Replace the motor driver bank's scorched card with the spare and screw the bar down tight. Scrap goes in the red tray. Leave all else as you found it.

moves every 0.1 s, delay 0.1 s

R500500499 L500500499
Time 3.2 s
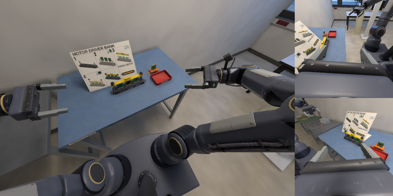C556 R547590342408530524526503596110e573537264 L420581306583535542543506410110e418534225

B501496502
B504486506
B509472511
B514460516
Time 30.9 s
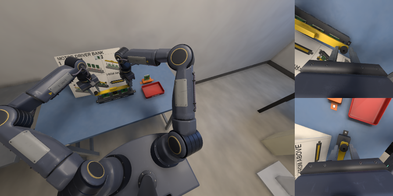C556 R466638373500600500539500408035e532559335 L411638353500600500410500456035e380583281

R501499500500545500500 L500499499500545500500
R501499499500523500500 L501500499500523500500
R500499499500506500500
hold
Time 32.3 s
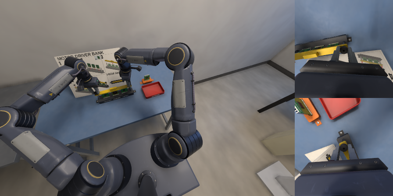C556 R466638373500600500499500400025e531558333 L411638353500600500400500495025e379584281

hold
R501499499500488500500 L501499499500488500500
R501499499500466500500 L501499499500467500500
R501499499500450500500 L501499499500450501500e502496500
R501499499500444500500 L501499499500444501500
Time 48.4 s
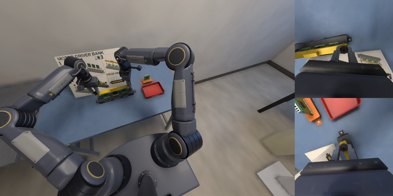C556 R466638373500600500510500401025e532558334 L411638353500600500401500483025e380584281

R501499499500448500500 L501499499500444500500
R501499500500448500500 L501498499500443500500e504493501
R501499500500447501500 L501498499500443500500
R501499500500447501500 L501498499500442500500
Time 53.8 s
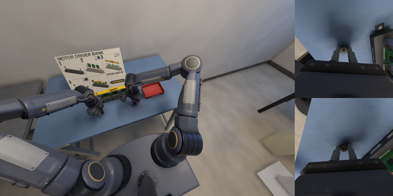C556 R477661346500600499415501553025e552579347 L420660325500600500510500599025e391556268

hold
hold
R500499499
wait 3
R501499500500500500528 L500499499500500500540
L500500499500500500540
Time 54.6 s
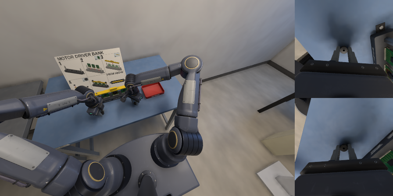C556 R477660346501600499415501553025e552579347 L420660325500600499510501599025e391556268

L500500499500500500540
L501500499500500500540
L501499499500500500540
R500500499 L501499500501500500528
L500499500
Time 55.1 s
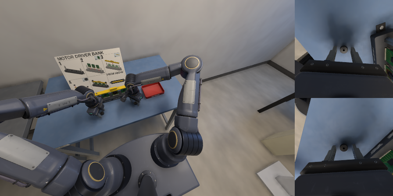C556 R477660346501600499415501553053e552579347 L420660325500600499510501599059e391556268

L500499499500500500500
R501499499
R501494499 L501493499
R501487499501500501500 L500484500501501501500
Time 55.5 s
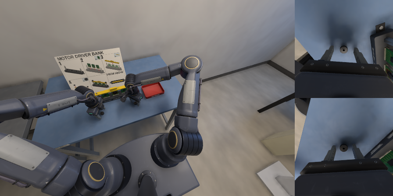C556 R477660346501600499415501553053e552579347 L420660325500600500510500599066e391555267

R500482499500504503500 L499474500502506503500
R500482499498510505500 L499468500504512506500
R500482500497515506500 L500465502506516508500
R500482500497516507500 L501465504507518508500
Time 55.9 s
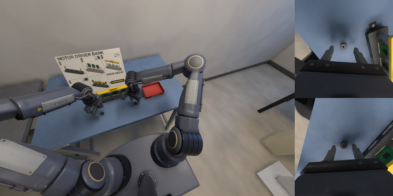C556 R477653346494600498423497563053e556575344 L419647325493600506525496597066e395549261

R501482500497516507500 L502468506506518508500
R502483500497516507500 L503472508506517508500
R502484501497516507500 L505477513506516508500
R503484502497515507500 L507480516506517508500
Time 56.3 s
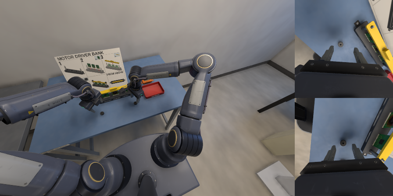C556 R478646346484599496440493580053e563571340 L420636329485597517548492587066e399544255

R504485503497515507500 L510483519506517508500
R506485504497516507500 L512485522507517508500
R506486504497516508500 L515489525507517508500
R507486504497516508500 L516493529507517508500
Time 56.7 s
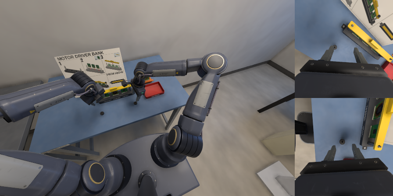C556 R480640348473596497460491591053e571568335 L425630339480593530569492572066e401544258

R508486505497516507500e519496487 L517496530507517508500
R509487506497516507500 L518497532507517508500e500510525
R509488506497515507500 L519497532506517508500
R510488506497515507500 L519497531506517508500
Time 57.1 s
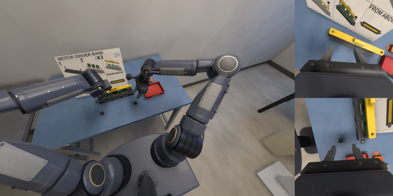C556 R483635351463593500482492598053e579566328 L432629352478588543585495552066e401548268

R511488507497516507500 L517499529506516507500
R512489507497516507500 L513504524506514506500
R512489508497516507500 L509511517504509504500
R512489508497515507500 L504516509502504502500
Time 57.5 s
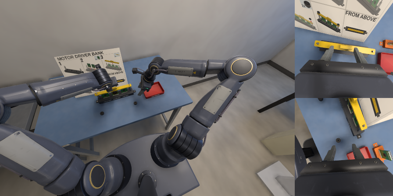C556 R487631353455589505503496600053e585563320 L438630362480583553593500536066e403551276

R510490506498513506500 L500517504
R508493504498510505500 L499516502
R504496502499506503500 L499510500
R502498501 L500505499
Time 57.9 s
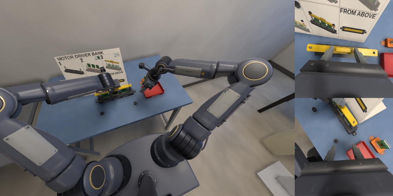C556 R491627356449585511521500598053e589562315 L438637364480582554594500534066e403554280

L500500499
hold
hold
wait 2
R499499499
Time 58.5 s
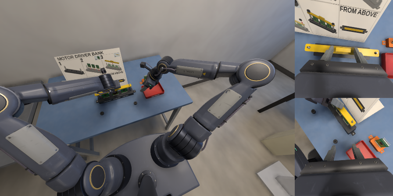C556 R491627357449585511521500598053e589562314 L438637364480582554594500534066e403554280

R499499498 L498499498
R499499498
hold
hold
L500500499500500500460
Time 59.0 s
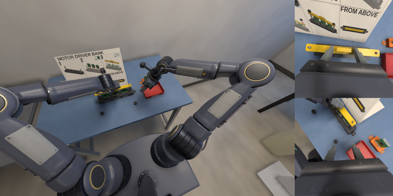C556 R491627356449585511521500598053e589562314 L438637364480582554594500534066e403554280

L500500499500500500460
L500500499501500500460
L500499499
L500499499500500500500
L500499499500500500460
L500499499500500500490
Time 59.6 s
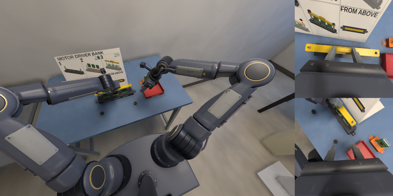C556 R491627356449585511521500598053e589562315 L438637364480582554594500534050e403554280

L500495499500500500490
L500488499500500500490
R493499500500504500500 L500482499
R484500501500509500500 L499479498
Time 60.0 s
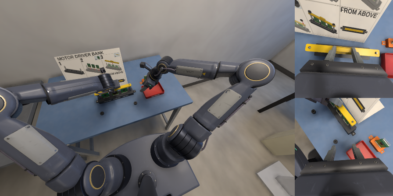C556 R491627356449585511521500598053e588561315 L438635364480582554594500534049e403553278

R474501502501514500500 L492476495
R467501504501517500500 L483473491
R463499505501519501500 L469478484
R462499505501520501500 L457489478
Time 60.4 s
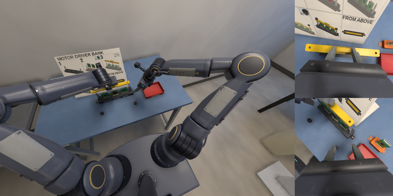C556 R480628358452585521541500591053e574553318 L433625361480582554594500534049e401548268

R463500504502521501500 L450497474e486492458
R463500504502521501500 L448499473
R462500505502521501500 L448500472
R463500505501521501500 L449500473
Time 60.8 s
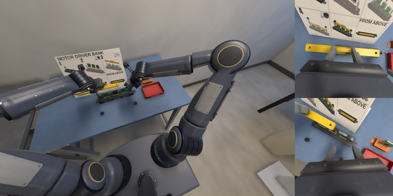C556 R463628361461584537568499574053e556548322 L411624350481582554594500534049e397545251

R464500505501521501500 L450500473
R464501504501521501500 L449500473
R465502504501520501500 L454500475
R466503503501520501500 L458499478
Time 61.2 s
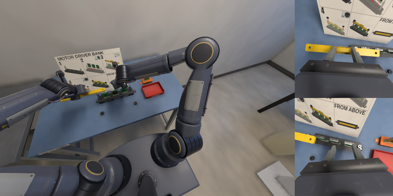C556 R449629363471583547584499554053e536550327 L393625341481582554594500534049e399542238

R473508503502517501500 L469499483
R480516502501512501500 L480499488
R489521501501507501500 L489498493
R496519500
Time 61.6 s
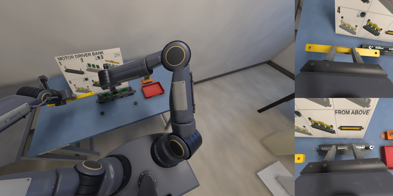C556 R438635364481582553594500534053e521555329 L380625335480582554594500534049e400541233

R500511499e496508506
R501504499500500500500e499505505
Re500502502
R501499500
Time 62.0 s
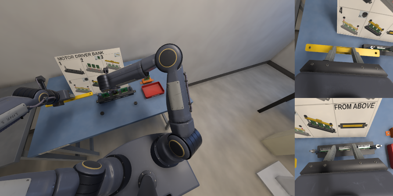C556 R438638364481582554594500533053e520557331 L380625335480582554594500534049e400541233

hold
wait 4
R502499499 L502499500
R503499500
hold
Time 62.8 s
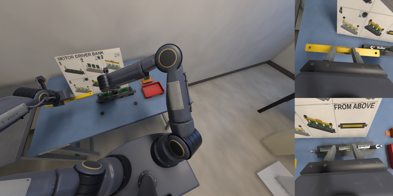C556 R438638364481582554594500534053e520557331 L380625335480582554594500534049e400542233

L502498499
hold
hold
R501503499
R501508499
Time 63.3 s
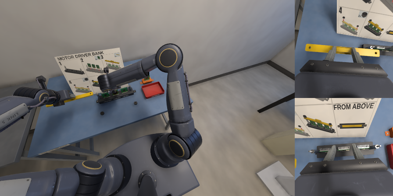C556 R438638365481582554594500534053e520557331 L381625335480582554594500534049e400541233

R501512499
R501513499
R501513499
R501511499
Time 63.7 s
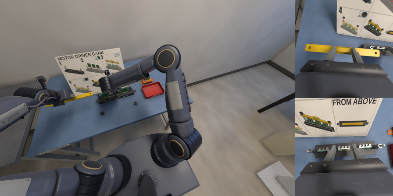C556 R438643364481582554594500534053e519559332 L381625335480582554594500534049e400541233

R501507500
hold
R502500500
hold
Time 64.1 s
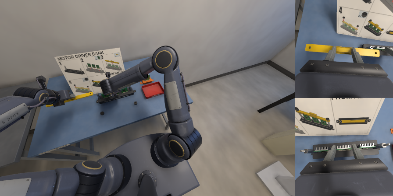C556 R438646365481582554594500534053e518560332 L381625335480582554594500534049e400541233

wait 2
R501499499500499500460
R501499499500499500460
R501499499500500500460
R501500499500500500490
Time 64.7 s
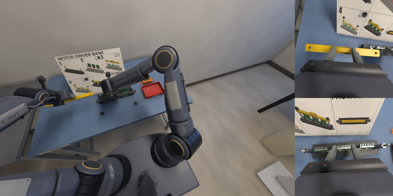C556 R438646364481582554594500534047e518559333 L380625335480582554594500534049e400541233

R501498499500500500490
R501492500500500501490
R501484500
R501476499
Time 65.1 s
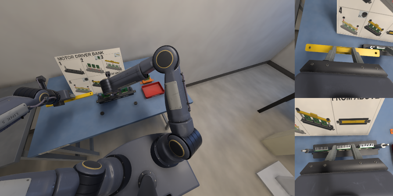C556 R438642365480582554594500534047e519558332 L381625335480582554594500534049e400541233

R501468499
R501458500
R507453501500501500500
R523460504
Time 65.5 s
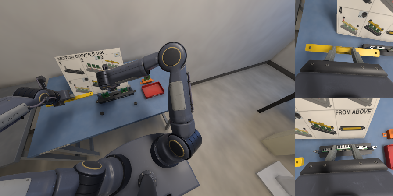C556 R439628365480582554594500534047e524553328 L381625335480582554594500534049e400541233

R540473507500502500500
R553487510
R556497510500502500500
R558501511 L501499499
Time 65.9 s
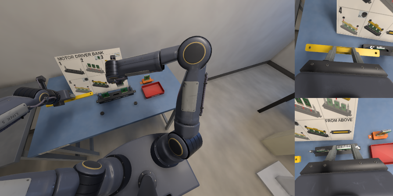C556 R458621368481582554595501532047e541546322 L380625335480582554594500534049e400541233

R559502511500502499500
R559502511
R559502511500502500500
R557501511
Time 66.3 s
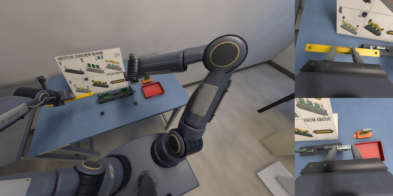C556 R484622374483582555596500529047e557542312 L380625335480582554594500534049e400542233

R558503511500502500500
R556509510
R549518509500502499500
R536528507
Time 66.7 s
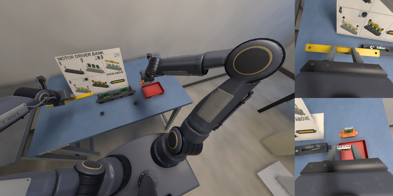C556 R504626378484582555596500527047e565539302 L380625335480582554594500534049e400542234

R522533504500502500500e505508513
R510527501
R504518499
R501508498
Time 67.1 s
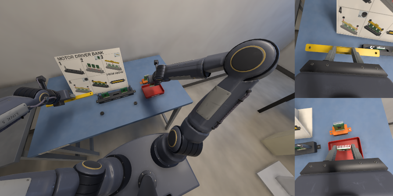C556 R510637379485582555597500526047e566542306 L380625335480582554594500534049e400541233

hold
hold
R500508500
R500517500
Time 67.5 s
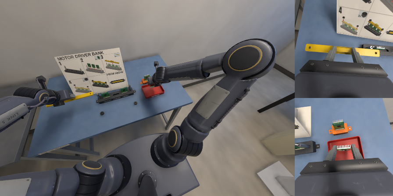C556 R510639379485582555597500526047e566542308 L380625335480582554594500534049e400541233

R500522499500501500500
R501520498
R501515498
R500510499
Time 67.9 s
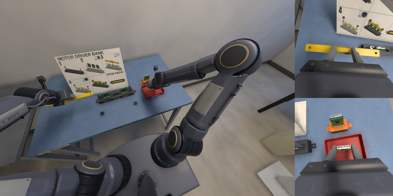C556 R510647378486582555597500525047e565545314 L380625335480582554594500534049e400541233

hold
hold
hold
R501501499500500501515
hold
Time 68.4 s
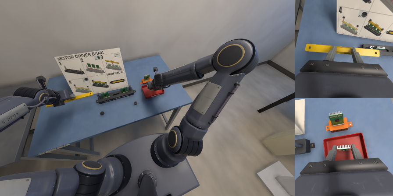C556 R510648379486582555597500525047e565546315 L380625335480582554594500534049e400541233

hold
hold
hold
hold
R500494500
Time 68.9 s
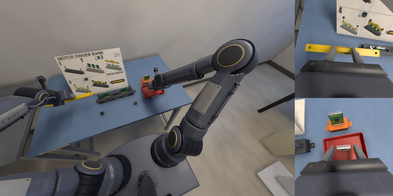C556 R510649379485582555597501525062e565546315 L380625335480582554594500534049e400541233

R500486500
R499476502500499500500
R497467505500498500500
R492469517501496500500
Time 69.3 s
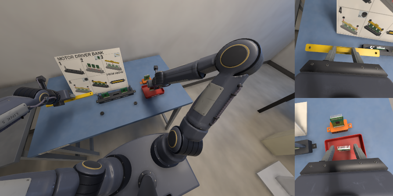C556 R509640380485582555597500526062e565543309 L380625335480582554594500534049e400541233

R485481534502494500500
R481495544501494501500
R482503543501495501500
R485503534501496500500
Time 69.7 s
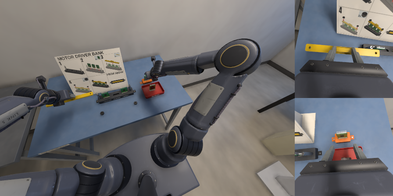C556 R503636393481581555594501533062e565548319 L380625335480582554594500534049e400541233

R489502523
R494500512501499500500
R498500505
hold
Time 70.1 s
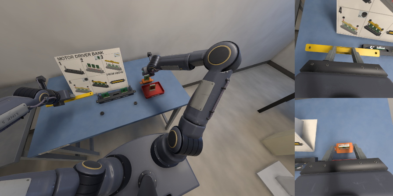C556 R499637402479581555593500536062e563552324 L380625335480582554594500534049e400541233

R501499499
hold
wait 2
R499506502501501500500
R498514505501502500500
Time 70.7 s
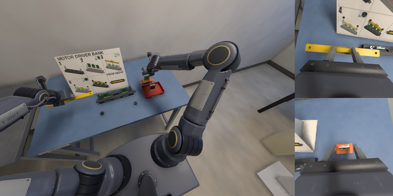C556 R499637402479581555593500536062e563552324 L380625335480582554594500534049e400541233

R497518505
R498518503500501501500
R500515501
R501513499
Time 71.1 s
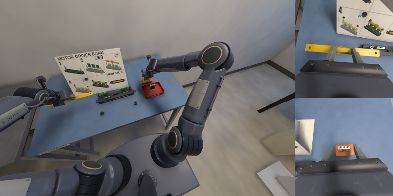C556 R498645404480580556594500534062e560555329 L380625335480582554594500534049e400541233

R501507498
R500503498
hold
hold
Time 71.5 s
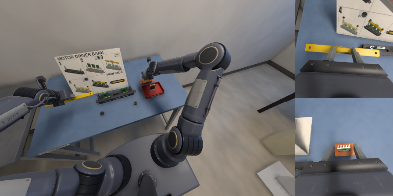C556 R498647404480580556594500534062e559556329 L380625335480582554594500534049e400541233

hold
R501499500500500500460
R501499499500500500460
R500499499500500500460
R500499499
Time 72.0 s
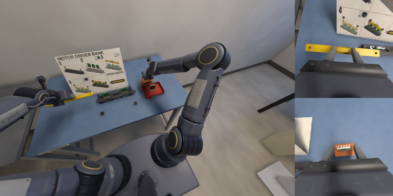C556 R498647404480580556594500534055e559556329 L380625335480582554594500534049e400541233

R500499499500500500460
R501499499500500500490
R501496499500500500490
R501490500500500500490
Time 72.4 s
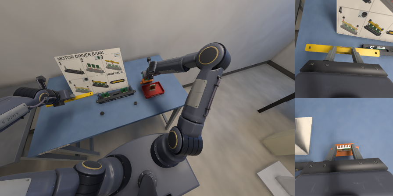C556 R498647404480580556594500534047e560556329 L380625335480582554594500534049e400541233

R500483500
R500477499
R499468498
R496458496
